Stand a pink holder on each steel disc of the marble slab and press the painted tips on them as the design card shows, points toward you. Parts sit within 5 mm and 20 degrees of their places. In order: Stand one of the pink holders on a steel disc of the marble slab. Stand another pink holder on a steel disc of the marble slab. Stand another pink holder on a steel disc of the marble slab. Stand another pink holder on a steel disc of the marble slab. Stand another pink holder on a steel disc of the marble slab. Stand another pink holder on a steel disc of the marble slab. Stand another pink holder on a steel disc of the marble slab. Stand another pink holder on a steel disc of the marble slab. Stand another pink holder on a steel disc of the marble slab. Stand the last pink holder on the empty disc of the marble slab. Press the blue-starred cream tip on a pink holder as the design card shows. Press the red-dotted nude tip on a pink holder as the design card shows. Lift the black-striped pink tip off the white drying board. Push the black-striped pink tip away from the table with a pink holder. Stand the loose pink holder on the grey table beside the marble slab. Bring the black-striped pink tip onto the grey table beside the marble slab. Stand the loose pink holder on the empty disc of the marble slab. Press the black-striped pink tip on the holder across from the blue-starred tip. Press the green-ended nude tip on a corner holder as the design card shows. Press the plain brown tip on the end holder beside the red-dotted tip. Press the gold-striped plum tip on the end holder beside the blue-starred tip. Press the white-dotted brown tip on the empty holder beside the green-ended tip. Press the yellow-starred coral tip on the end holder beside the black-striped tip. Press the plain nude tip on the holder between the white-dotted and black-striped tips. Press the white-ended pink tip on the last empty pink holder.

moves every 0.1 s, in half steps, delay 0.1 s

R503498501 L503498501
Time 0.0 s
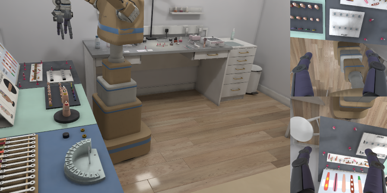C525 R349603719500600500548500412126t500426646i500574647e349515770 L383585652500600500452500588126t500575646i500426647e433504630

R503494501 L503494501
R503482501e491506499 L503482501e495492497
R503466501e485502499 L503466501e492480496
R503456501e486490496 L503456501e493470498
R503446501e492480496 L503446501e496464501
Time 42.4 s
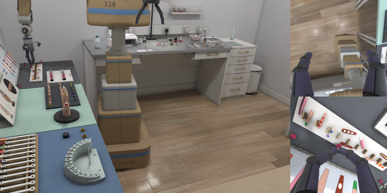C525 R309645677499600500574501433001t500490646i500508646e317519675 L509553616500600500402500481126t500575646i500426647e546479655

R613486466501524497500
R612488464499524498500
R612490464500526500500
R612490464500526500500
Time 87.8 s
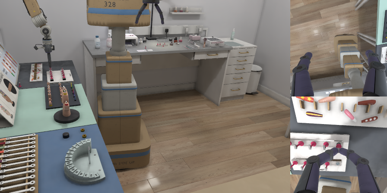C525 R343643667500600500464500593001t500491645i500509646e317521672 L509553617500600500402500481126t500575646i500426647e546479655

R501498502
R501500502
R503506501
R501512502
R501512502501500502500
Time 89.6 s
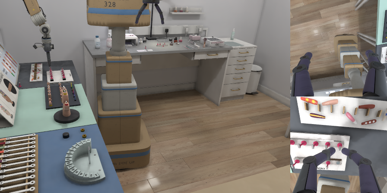C525 R341639665500600500459500591014t500484646i500515646e317519672 L509553617500600500402500481126t500575646i500426647e546479655

R452506396500448500500
R452506396500448500500
R452506396500448500500
R455506397500448500500
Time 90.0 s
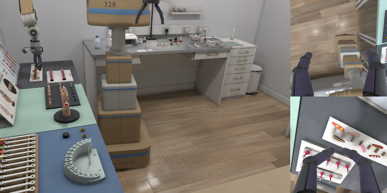C525 R331641642500600500428500570015t500484646i500516646e318522669 L509553616500600500402500481126t500575646i500426647e546479655

R455508397499448503500
R455510399499448503500e530556444
R457514403499452503500
R460514412499458503500
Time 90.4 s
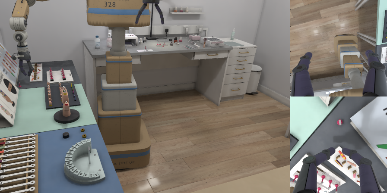C525 R321644620501600500407501538015t500484646i500516646e322533661 L509553616500600500402500481126t500575646i500426647e546479655

R474516441499468503500
R484514465499480503500
R492506488
R497498499499498503500
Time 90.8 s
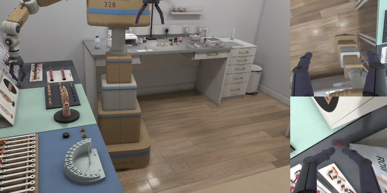C525 R315648609501600500402501519015t500484646i500516646e331542649 L509553616500600500402500481126t500575646i500426647e546479655

R501496502
hold
hold
hold
R504496505
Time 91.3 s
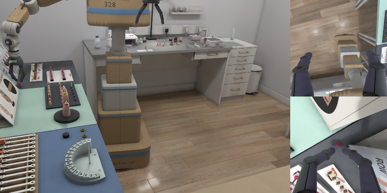C525 R315648608500600500402500519015t500484646i500516646e331542648 L509553616500600500402500481126t500575646i500426647e546479655

hold
hold
hold
R502508506500492500500
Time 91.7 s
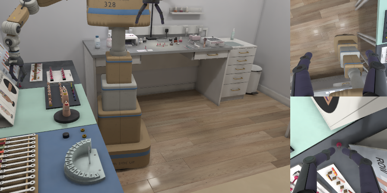C525 R315648609500600500402500519015t500484646i500516646e331542649 L509553616500600500402500481126t500575646i500426647e546479655

R503520508500486500500
R502518506500488500500
R501508504t500504500i500496500
R501502504
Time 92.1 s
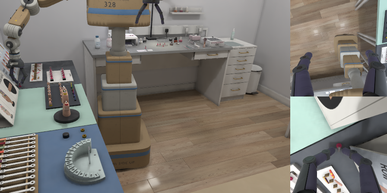C525 R315651609500600500401500511015t500484646i500516646e333543647 L509553616500600500402500481126t500575646i500426647e546479655

Rt500504500i500496500
Rt500504500i500496500
Rt500504500i500496500
Rt500504500i500496500
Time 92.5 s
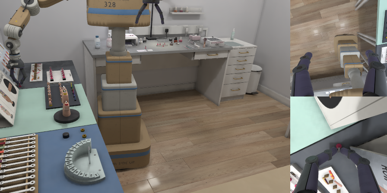C525 R315652609500600500401500511005t500489646i500511646e333544646 L509553616500600500402500481126t500575646i500426647e546479655

Rt500500501i500499500
Rt500502499i500495498
Rt500506497i500490496
Rt500508496i500488494
R504494505
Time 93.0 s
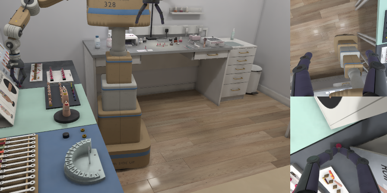C525 R315652609500600500401500511002t500491646i500509646e333544646 L509553616500600500402500481126t500575646i500426647e546479655

R511476513500506500500t500508497i500488495
R520458529500512500500
R536454557498526501500
R555458583498538501500
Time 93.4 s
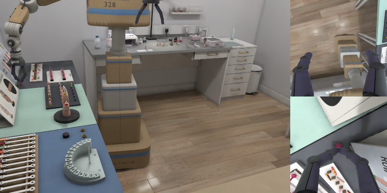C525 R317648612500600500401500516000t500491646i500508646e328539651 L509553616500600500402500481126t500575646i500426647e546479655

R564462595499542498500
R567468598501546497500
R567474598501546497500
R567478600501546497500
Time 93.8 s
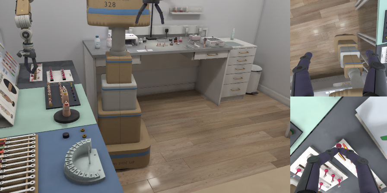C525 R330640630499600499410500545000t500491646i500508646e320527664 L509553617500600500402500481126t500575646i500426647e546479655

R568482602501546497500
R568486602502546499500
R568490602500546500500
R568496602499548498500
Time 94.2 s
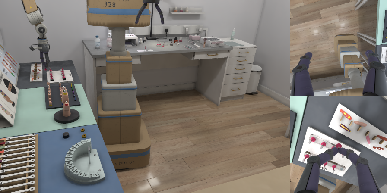C525 R344637651499600500430500572000t500491646i500508646e318521670 L509553617500600500402500481126t500575646i500426647e546479655

R564506597499544498500
R558516586499540498500
R540526562502528499500
R522528535502514499500
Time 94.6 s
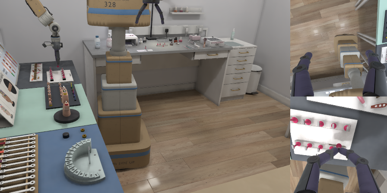C525 R358638670499600499457500590000t500491646i500508646e318526671 L509553617500600500402500481126t500575646i500426647e546479655

R511518515499506498500
hold
R501498502
hold
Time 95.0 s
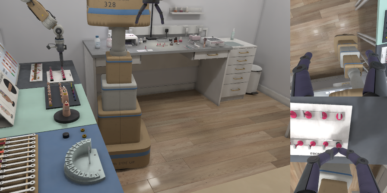C525 R361643675500600500464500593000t500491646i500508646e319531670 L509553616500600500402500481126t500575646i500426647e546479655

hold
hold
R500498500
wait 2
R501498502
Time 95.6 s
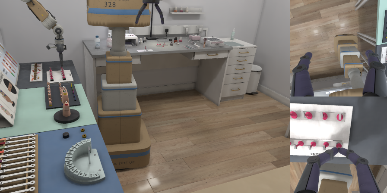C525 R360643674500600500464500593000t500491646i500508646e319531670 L509553616500600500402500481126t500575646i500426647e546479655

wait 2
R503504503
R505512503
R503512503
R501508504t500506497i500491496
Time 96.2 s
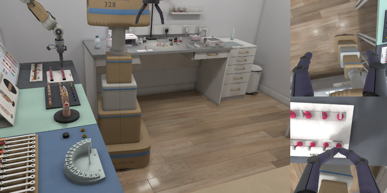C525 R361645674500600500464500593000t500492646i500508646e319532669 L509553616500600500402500481126t500575646i500426647e546479655

R501502504t500502499i500497499
Rt500499500i500501500
Rt500497500i500503500
Rt500495500i500505500
Rt500494500i500507500
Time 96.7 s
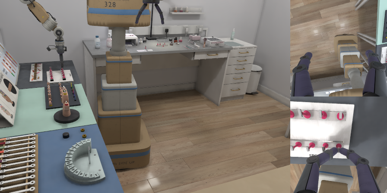C525 R361645674500600500464500593003t500490646i500510646e319533669 L509553617500600500402500481126t500575646i500426647e546479655

Ri500505500
hold
R501494502
R493480498
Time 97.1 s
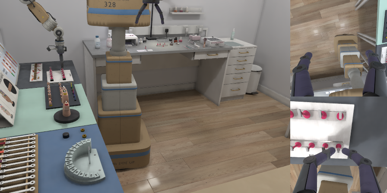C525 R361646674500600500464500593015t500484646i500516646e319533669 L509553616500600500402500481126t500575646i500426647e546479655

R479464494
R449468481
R420478468
R408486464
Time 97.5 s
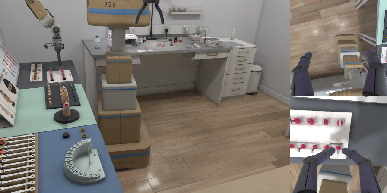C525 R355640672500600500464500593015t500484646i500516646e318525671 L509553617500600500402500481126t500575646i500426647e546479655

R408490465
R423492471
R447494480
R472496491
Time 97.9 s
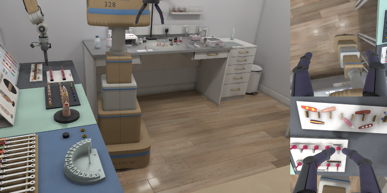C525 R337639665501600500464500593015t500484646i500516646e317516674 L509553616500600500402500481126t500575646i500426647e546479655

hold
hold
hold
hold
hold
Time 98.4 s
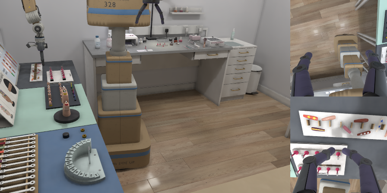C525 R333639664500600500464500593015t500484646i500516646e317515675 L509553616500600500402500481126t500575646i500426647e546479655

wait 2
Rt500497501i500503501
Rt500483505i500516505
Rt500464505i500537505
Rt500454501i500549500
Rt500461496i500543496
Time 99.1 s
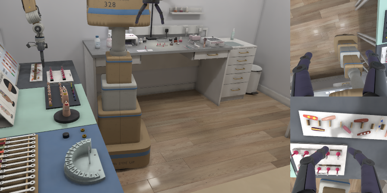C525 R333639664500600500464500593063t500459651i500539652e317515674 L509553616500600500402500481126t500575646i500426647e546479655

Rt500476495
Rt500487496
hold
hold
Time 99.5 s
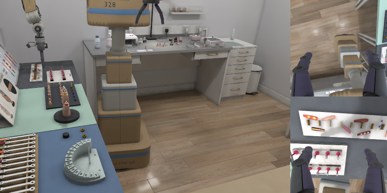C525 R333639664500600500464500593126t500426646i500573647e317515674 L509553616500600500402500481126t500575646i500426647e546479655

Rt500501500
R501490504t500513500i500489499
R501478504
R503462501t500511500i500490499
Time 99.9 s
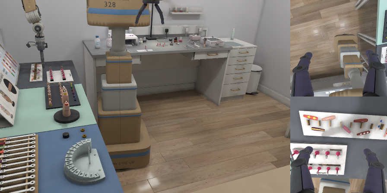C525 R333638664500600500464500593118t500432647i500567648e317515675 L509553616500600500402500481126t500575646i500426647e546479655

R501444502t500508500i500490500
R499432504500506500500t500506500i500488500
R495428510500512500500t500505500i500488500e508440537
R491430516500522500500t500505500i500489500
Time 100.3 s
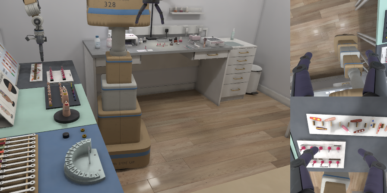C525 R332626664500600500466500594094t500443646i500554647e318505679 L509553616500600500402500481126t500575646i500426647e546479655

R482436521500536500500t500507500i500488495
R477450525500546500500t500508500i500488491
R472468530500552500500t500508500i500487485
R471484533499556498500t500508497i500496493
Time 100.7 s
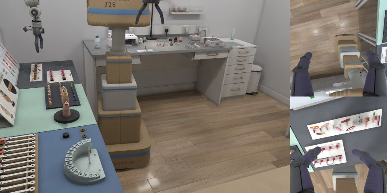C525 R328614668499600500494500600070t500451646i500538641e321492687 L509553617500600500402500481126t500575646i500426647e546479655

R470498531499556498500t500508494i500497493
R470508531500558500500t500508491i500498497
R470518531500558500500t500508490
R470526531500556500500t500504494i500499498
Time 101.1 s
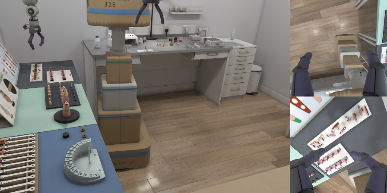C525 R321615675500600500536500593054t500462639i500532632e322490691 L509553617500600500402500481126t500575646i500426647e546479655

R472532530500554500500t500502496i500500499e489528504
R472536530501552502500t500502497e487536504
R474542530501550502500t500503496
R474548528500548500500t500501502i500496499
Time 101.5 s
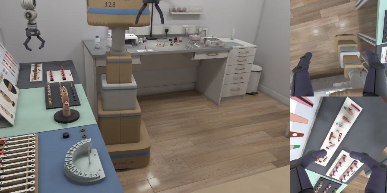C525 R315623681500600500570500572049t500466633i500532631e320496692 L509553617500600500402500481126t500575646i500426647e546479655

R477554525500546500500t500499502i500499500
R478558522501542502500t500500499
R480562522499538503500i500502501
R483566518499532503500t500501496i500502500e495576441
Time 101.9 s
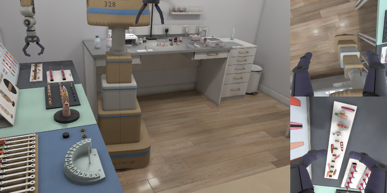C525 R310635686500600500589500545047t500466632i500531630e317507688 L509553616500600500402500481126t500575646i500426647e546479655

R486566515501526502500t500501498e503582427
R492560513500518500500
R497554509498512501500
R500542506499508503500
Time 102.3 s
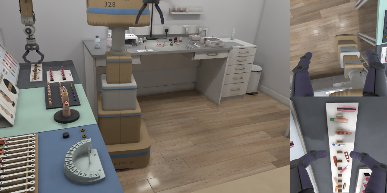C525 R307649688500600500596500529048t500468630i500532631e317524675 L509553616500600500402500481126t500575646i500426647e546479655

R501530504e509540489
R501518502e504522501
R499506504500500500500
hold
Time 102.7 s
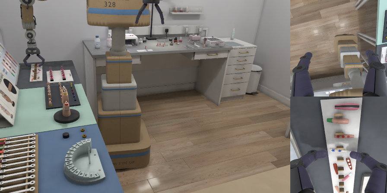C525 R307656689500600500596500527048t500468630i500532630e319533672 L509553617500600500402500481126t500575646i500426647e546479655

hold
hold
hold
R500506500500504500500
R500514500500506500500
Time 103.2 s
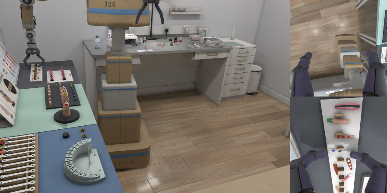C525 R307656689500600500596500526048t500468630i500532630e319534672 L509553616500600500402500481126t500575646i500426647e546479655

R500512500500504500500
R501506502t500504500i500495500
hold
hold
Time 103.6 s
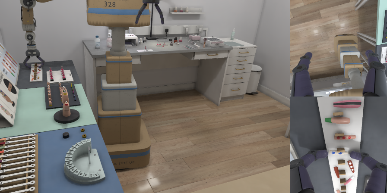C525 R307659689500600500597500524045t500470630i500531630e320537671 L509553616500600500402500481126t500575646i500426647e546479655

Rt500504500i500495500
Rt500505499i500494499
Rt500507498i500490497
Rt500503499i500494498
R503494501i500495499
R506488498
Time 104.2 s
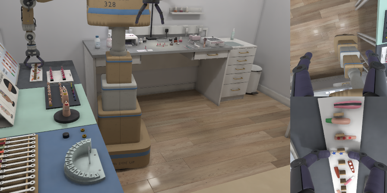C525 R306658689500600500597500524038t500474629i500528630e320537671 L509553617500600500402500481126t500575646i500426647e546479655

R521470487i500495498e487456513
R544452473499498503500t500503499i500494498
R570448451499492503500t500505498i500492497
R594456435500490500500
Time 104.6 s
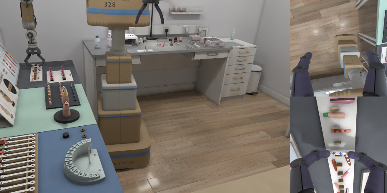C525 R310653686499600500597501524037t500473630i500527630e318528673 L509553616500600500402500481126t500575646i500426647e546479655

R604464427500490500500t500506498i500491497
R605472424500490500500t500507498i500490497
R601480430500490500500i500489496
R596486434501490502500t500507497i500488495
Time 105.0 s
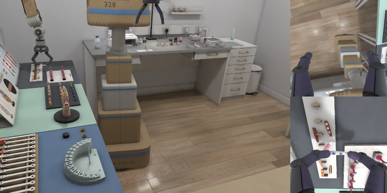C525 R331645670498600499595502531037t500474630i500527630e317521674 L509553616500600500402500481126t500575646i500426647e546479655

R575496447t500508497i500487495
R548506467500496500500
R525506485i500488495
Rt500507497
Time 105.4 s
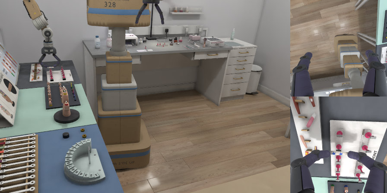C525 R347645658498600499593503536037t500474630i500527630e318527669 L509553616500600500402500481126t500575646i500426647e546479655

Ri500489496
hold
R501498504t500506497i500490496
R499504509
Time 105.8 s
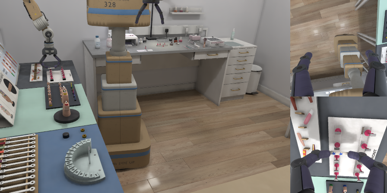C525 R347645658498600499593502536037t500474630i500527631e319528668 L509553617500600500402500481126t500575646i500426647e546479655

R496510514501502502500
R496508512
R498504507t500505498i500493497
Rt500502499i500497499
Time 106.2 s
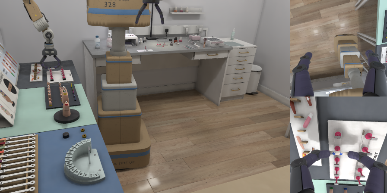C525 R347647660497600500593503536037t500474630i500527631e319529668 L509553616500600500402500481126t500575646i500426647e546479655

Rt500499500i500501500
R503498501t500496500i500503500
Rt500494501i500505501
Rt500495500i500504500
